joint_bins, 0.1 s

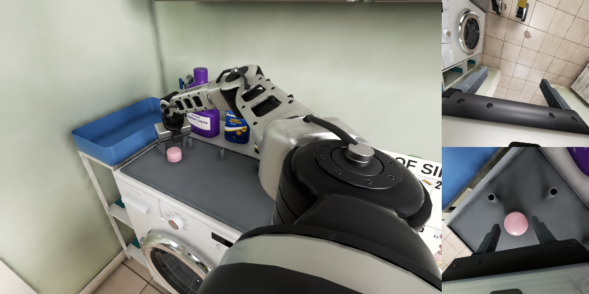R joints 90 58 -120 49 -77 49 24, 536 -585 61, 28 -18 -94, -54 -84 0, 66. L joints 152 29 -120 90 -39 97 -130, 379 140 451, 0 0 -100, 0 100 0, 110. Torso joints 471. Base. Head -63 34. Camera 80 -79 512, 37 -74 -56, -89 -45 0

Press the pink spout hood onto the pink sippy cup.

123 126 129 124 130 125 126 154 128 128 128 128 128 128 128 255 128 128 128 128 128 128
